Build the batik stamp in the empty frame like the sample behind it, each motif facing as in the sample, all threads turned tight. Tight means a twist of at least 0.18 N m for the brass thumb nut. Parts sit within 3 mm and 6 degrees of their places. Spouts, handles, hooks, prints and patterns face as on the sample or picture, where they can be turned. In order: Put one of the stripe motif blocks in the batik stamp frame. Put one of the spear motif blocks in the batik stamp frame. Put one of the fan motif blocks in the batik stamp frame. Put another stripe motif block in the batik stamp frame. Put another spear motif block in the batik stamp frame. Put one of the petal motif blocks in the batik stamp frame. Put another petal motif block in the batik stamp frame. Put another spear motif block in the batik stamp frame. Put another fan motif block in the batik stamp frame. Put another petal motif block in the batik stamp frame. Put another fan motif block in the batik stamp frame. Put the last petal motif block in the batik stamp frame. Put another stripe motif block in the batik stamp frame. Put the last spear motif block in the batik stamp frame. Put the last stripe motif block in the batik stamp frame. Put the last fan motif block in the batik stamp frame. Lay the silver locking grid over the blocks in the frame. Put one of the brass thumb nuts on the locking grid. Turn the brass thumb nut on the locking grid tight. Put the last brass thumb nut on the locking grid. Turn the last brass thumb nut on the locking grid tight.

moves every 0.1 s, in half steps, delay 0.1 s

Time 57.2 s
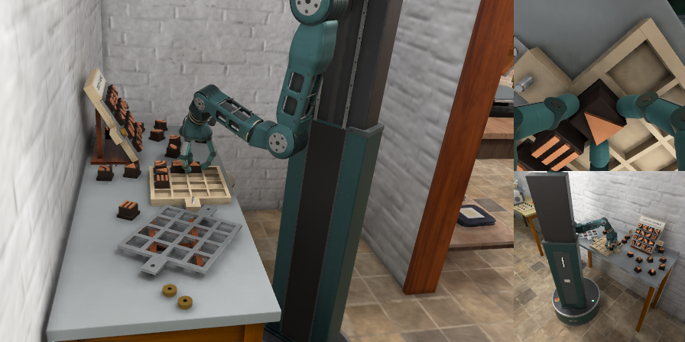C524 R462649587500600500553500415040t500471652i523513651m474515652e526602537

R501478498t500494500i506503500m495503500
R504466495t500492500i508505501m493504500
R513456491i508505501
R533460475
R553474460t500499501i503502501m498501501
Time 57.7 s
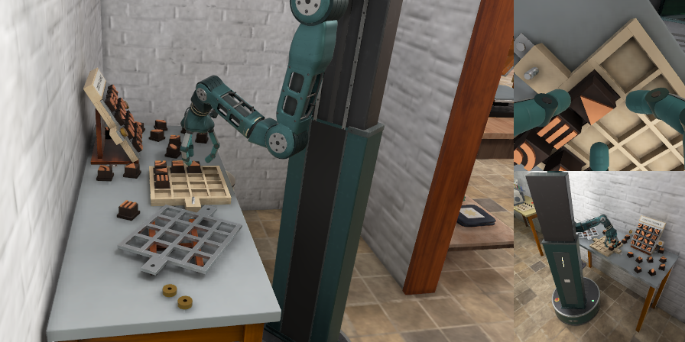C524 R464641586499600500553500415058t500462652i531518652m468519652e526602537

R567488449
R567496449
R557500456
R544500465
R528500477
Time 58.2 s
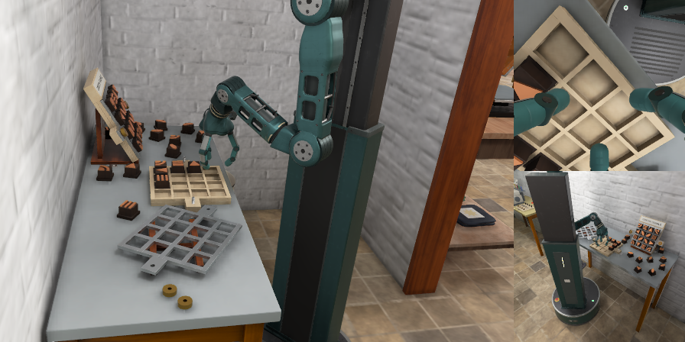C524 R479638574499600500553500415061t500462653i534519652m466520653e541603527

R517502486
hold
R503500497
hold
hold
hold
